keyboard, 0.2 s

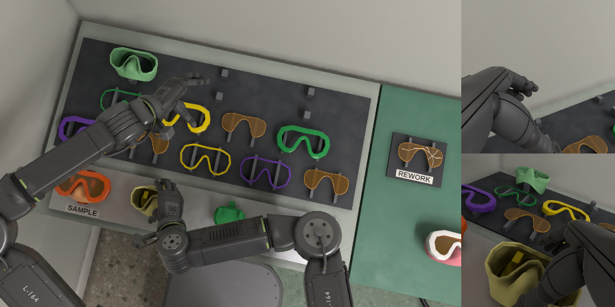R -173 1072 34, -45 89 8, 18 0 98, 81, tips 12 -9 104, 18 87 105, 3 88 106, -10 88 102, -23 85 88. L -57 908 245, 59 81 -6, -24 11 -96, 81, tips 13 11 103, 17 -88 105, 4 -90 105, -10 -90 102, -23 -88 86. Base. Camera 1146, 1 99 14, 100 -1 0

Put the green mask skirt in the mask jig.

R> a1 r15
